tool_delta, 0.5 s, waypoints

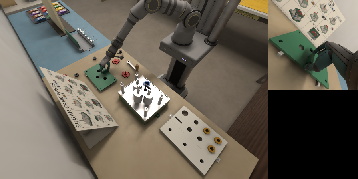R -221 679 611, -17 97 -15, -74 -23 -63, 25, tips 12 10 105, 13 62 105, 5 34 54. Base. Camera 718, 0 83 55, 100 1 0

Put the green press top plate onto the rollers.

R508516422499500500480t505547481i507458478m500500499 B500500500
